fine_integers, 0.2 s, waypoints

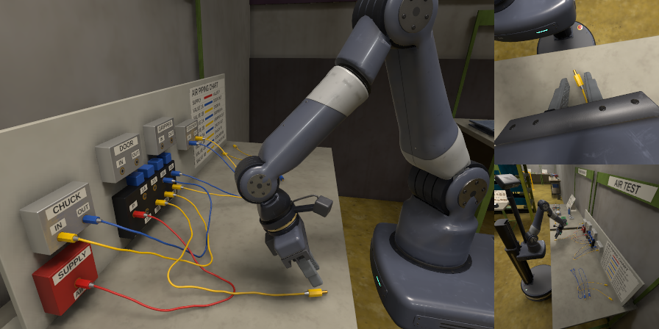R 319 174 59, -50 -7 -86, -16 99 1, 30. Base. Camera 343 639 458, 21 -91 -37, -97 -22 0
31908,17361,5867,2096,-26019,400,2960,0,0,0

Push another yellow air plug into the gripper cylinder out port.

31907,17301,4674,2151,-26014,423,2959,-10,1,-3
